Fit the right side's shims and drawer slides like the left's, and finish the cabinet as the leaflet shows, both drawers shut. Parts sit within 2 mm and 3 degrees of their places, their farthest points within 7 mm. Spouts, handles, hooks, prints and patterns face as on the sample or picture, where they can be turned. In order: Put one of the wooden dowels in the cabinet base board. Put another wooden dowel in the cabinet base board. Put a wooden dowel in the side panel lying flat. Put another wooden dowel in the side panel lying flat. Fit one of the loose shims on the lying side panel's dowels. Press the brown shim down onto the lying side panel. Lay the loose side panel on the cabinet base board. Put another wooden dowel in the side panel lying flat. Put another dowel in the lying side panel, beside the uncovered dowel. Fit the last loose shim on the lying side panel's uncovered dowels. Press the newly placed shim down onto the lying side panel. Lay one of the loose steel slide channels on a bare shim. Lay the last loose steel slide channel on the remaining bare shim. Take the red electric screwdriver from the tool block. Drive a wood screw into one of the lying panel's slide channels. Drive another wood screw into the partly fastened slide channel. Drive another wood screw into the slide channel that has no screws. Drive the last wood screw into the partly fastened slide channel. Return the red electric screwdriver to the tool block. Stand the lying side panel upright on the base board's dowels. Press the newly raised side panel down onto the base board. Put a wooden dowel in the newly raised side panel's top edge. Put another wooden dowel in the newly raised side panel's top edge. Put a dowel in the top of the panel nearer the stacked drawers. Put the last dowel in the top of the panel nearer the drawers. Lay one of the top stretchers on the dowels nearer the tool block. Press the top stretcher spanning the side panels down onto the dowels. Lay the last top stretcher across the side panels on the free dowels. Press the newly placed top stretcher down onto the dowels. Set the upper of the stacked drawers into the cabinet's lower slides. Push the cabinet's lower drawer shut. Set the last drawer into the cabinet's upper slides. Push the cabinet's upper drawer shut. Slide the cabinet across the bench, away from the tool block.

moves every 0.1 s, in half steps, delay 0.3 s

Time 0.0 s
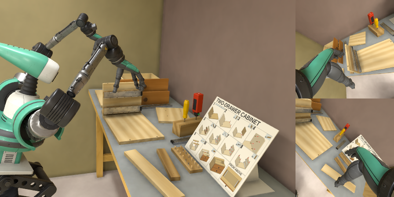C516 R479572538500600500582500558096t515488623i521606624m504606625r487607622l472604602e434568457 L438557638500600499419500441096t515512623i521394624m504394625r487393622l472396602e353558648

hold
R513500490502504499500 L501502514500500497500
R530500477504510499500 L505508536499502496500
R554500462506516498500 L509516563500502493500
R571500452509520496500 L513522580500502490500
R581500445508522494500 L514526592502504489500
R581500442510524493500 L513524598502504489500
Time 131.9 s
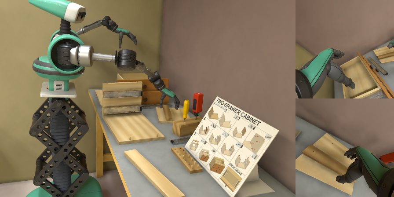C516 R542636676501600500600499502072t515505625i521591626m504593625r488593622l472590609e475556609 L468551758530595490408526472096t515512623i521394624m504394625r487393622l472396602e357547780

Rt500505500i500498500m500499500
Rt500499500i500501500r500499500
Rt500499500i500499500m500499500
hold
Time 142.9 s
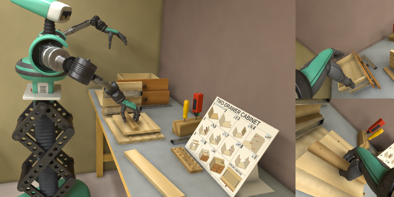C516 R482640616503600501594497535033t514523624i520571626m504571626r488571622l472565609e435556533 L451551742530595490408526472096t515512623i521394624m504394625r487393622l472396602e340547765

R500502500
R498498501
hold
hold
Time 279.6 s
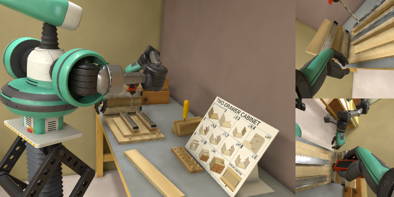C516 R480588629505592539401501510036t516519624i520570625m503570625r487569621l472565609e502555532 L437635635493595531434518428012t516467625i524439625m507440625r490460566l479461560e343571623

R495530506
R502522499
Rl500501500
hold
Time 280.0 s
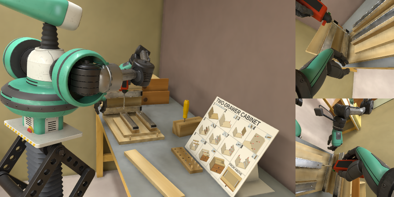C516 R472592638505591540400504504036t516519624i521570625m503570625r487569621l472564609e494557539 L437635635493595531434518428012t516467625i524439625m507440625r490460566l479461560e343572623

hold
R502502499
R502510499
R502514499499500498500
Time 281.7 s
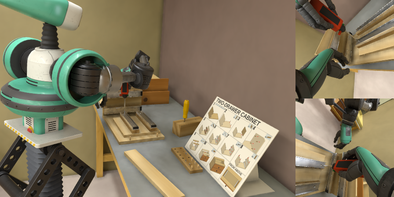C516 R473598638506592539400505504036t515519624i521569625m504570625r487570621l472565609e494558539 L437621635493595531434518428012t516467625i524439625m507440625r490460566l479461560e341567624

L500396517500506500500
L503404538498512501500e482458499
L504416559500520503500
L507442580500526500500
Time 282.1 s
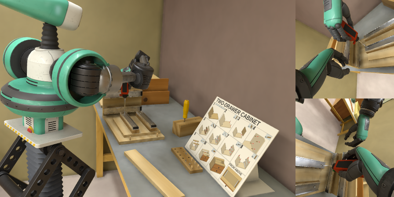C516 R473598638506592539400505504036t515519624i521569625m504570625r487570621l472565609e494558539 L437597637494595530431518430012t516467625i524439625m507440625r490460566l479461560e339560624

L507466592500532500500
L507486602500534500500
L507498607502536499500
L507512607500534497500
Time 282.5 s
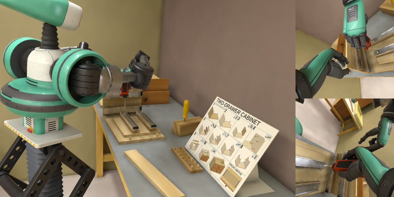C516 R473598638506592539400505504036t515519624i521569625m504570625r487570621l472565609e494558539 L439586654499595531418517445012t516467625i524439625m507440625r490460566l479461560e335555623

L505524601500532497500
L505550576502526499500
L503572548502518499500
L501578522
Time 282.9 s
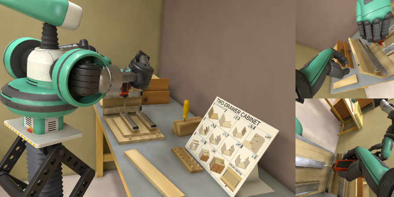C516 R473598638506592539400505504036t515519624i521569625m504570625r487570621l472565609e494558539 L441587673506595530409518463012t516467625i524439625m507440625r490460566l479461560e336555623

L499564506
Rt502545482r501494499l499499500 L499538498
hold
hold
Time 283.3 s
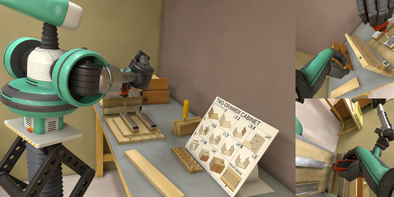C516 R473598638506592539400505504036t515519624i521569625m504570625r487570621l472565609e494558539 L441601680509595529406518471012t516467625i524439625m507440625r490460566l479461560e337559624

Rm501486495l501501500
hold
R499502498
R499506498l500499500
hold
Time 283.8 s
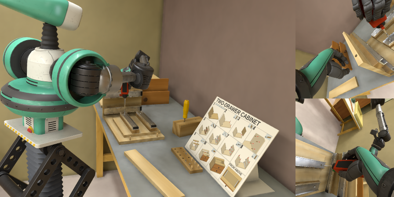C516 R473598638506592539400505504036t515519624i522570625m504570625r488570622l471566609e494558539 L441603680509595530406518470012t516467625i524439625m507440625r490460566l479461560e337559624

R500500500
hold
hold
R500498497
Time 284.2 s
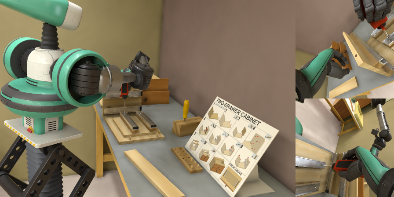C516 R473599638506592539400505504036t515519624i522570625m504570625r488570622l471565609e494559539 L441603680509595530406518470012t516467625i524439625m507440625r490460566l479461560e337559624

R500500497
hold
hold
R499498498
R499494498
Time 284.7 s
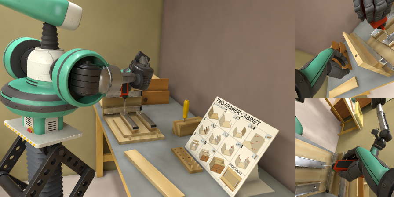C516 R473599638506592540400505504036t514519624i522569625m504570625r488570622l471565609e494559539 L441603680509595530406518470012t516467625i524439625m507440625r490460566l479461560e337559624

Rt503544482l501500500
hold
hold
R497496500
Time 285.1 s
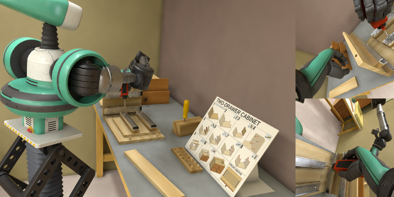C516 R473599637506592539400505504036t515519624i522570625m504570625r488570622l471565609e494559539 L441603680509595530406518470012t516467625i524439625m507440625r490460566l479461560e337559624

R494496499
hold
R497498500
hold
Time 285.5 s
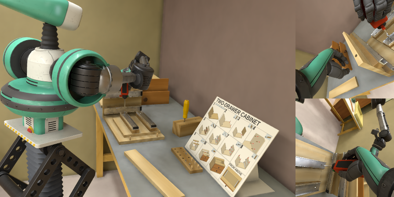C516 R472599638506592539400505504036t515519624i522570625m504570625r488570622l472566610e494559539 L441603680509595530406518470012t516467625i524439625m507440625r490460566l479461560e337559624

hold
R499496498
R497496500m501487495l501499499
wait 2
Rl501498500
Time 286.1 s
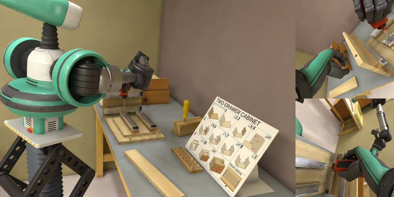C516 R472599638506592539400505504036t515519624i522570625m504570625r488570622l472566610e494559539 L441603680509595530406518470012t516467625i524439625m507440625r490460566l479461560e337559624

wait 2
R498498497
Re503494498
hold
Rt504544482i498475491l501499500
L499500498
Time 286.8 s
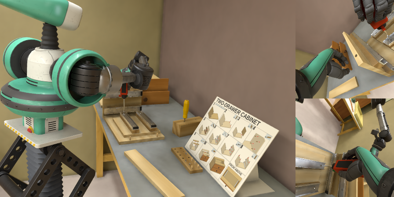C516 R471599638506592539400505504036t515519624i522569625m505570625r488570622l472565609e494559539 L441603680509595530406518470012t516467625i524439625m507440625r490460566l479461560e337559624

hold
hold
hold
hold
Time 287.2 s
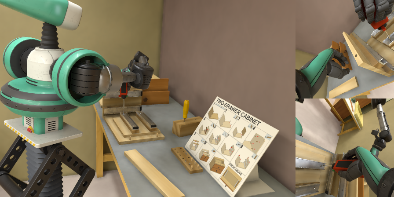C516 R472599638506592539400505504035t516519624i520570625m505570625r488569622l472564609e494558539 L441603680509595530406518470012t516467625i524439625m507440625r490460566l479461560e337559623

Rt502544483m500487496r500494498l501500500
R500498500
hold
hold
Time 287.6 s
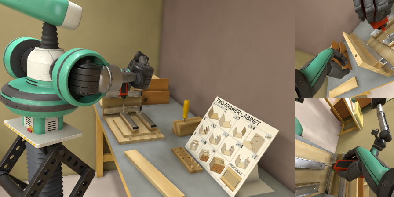C516 R472599638506592539400505504035t516519624i520570625m505570625r488569621l472564609e494558539 L441603680509595530406518470012t516467625i524439625m507440625r490460566l479461560e337559623

R500500497
hold
R500500497t501544482
hold
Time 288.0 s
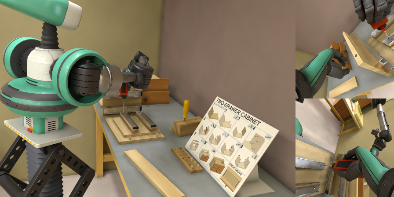C516 R472599638506592540400505504035t516519624i520570625m505570625r488569621l472564609e494559539 L441603680509595530406518470012t516467625i524439625m507440625r490460566l479461560e337559623

hold
R500498500
R500494500
Rl500500499
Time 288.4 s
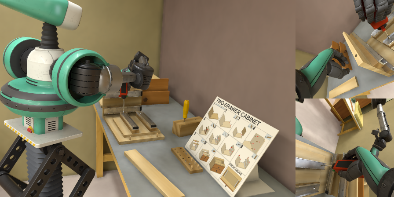C516 R472599637506592540400505504035t516519624i520570625m504570625r488569621l472564609e494559539 L441603680509595530406518470012t516467625i524439625m507440625r490460566l479461560e337559623

hold
hold
Rt500544482l500498500
hold
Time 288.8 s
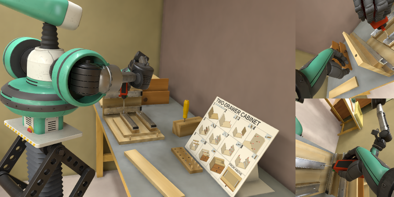C516 R472599638506592539400505504035t516519624i520570625m504570625r488569621l472564609e494558539 L441603680509595530406518470012t516467625i524439625m507440625r490460566l479461560e337559623

hold
R498498501r501495499l501501500
R498500501
hold
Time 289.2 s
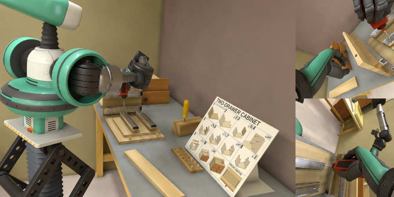C516 R472599638506592539400505504035t515519624i520570625m504570625r488569621l471564609e494558539 L441603680509595530406518470012t516467625i524439625m507440625r490460566l479461560e337559623

Rt501544483m500487495l501498500
hold
hold
R500498497
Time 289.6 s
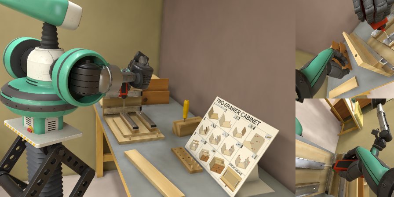C516 R472599638506592539400505504036t515519624i520570625m504570625r488570622l472565609e494559539 L441603680509595530406518470012t516467625i524439625m507440625r490460566l479461560e337559623

R500500497r500494498l501500500
hold
hold
R500498500
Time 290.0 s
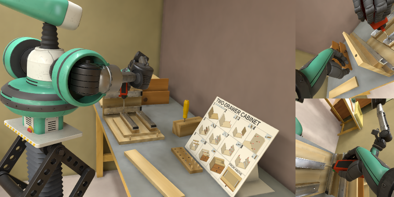C516 R472599638506592540400505504036t515519624i520570625m504570625r488570621l471565609e494559539 L441603680509595530406518470012t516467625i524439625m507440625r490460566l479461560e337559623

R500496500
R500494500
Rr501495499l500499500
hold
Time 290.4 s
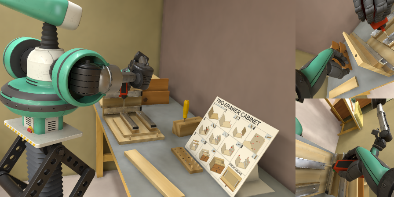C516 R472599638506592539400505504036t515519624i520570625m504570625r487570621l472565609e494559539 L441603680509595530406518470012t516467625i524439625m507440625r490460566l479461560e337559623

hold
R499498498
hold
R500500497
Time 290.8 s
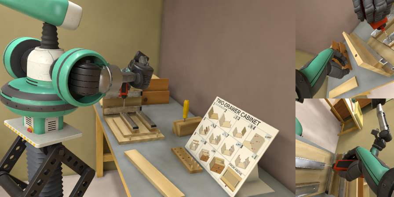C516 R472599638506592539400505504036t515519624i520570625m504570625r488570621l471565609e494558539 L441603680509595530406518470012t516467625i524439625m507440625r490460566l479461560e337559623

hold
hold
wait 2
R500498500
R500500500
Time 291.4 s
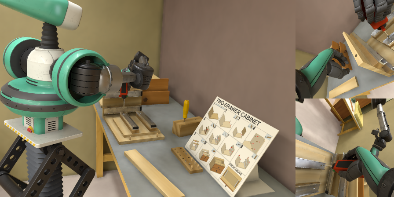C516 R472599638506592539400505504036t515519624i520570625m504570625r488570621l471565609e494559539 L441603680509595530406518470012t516467625i524439625m507440625r490460566l479461560e337559623

hold
hold
R502498499
R502496499
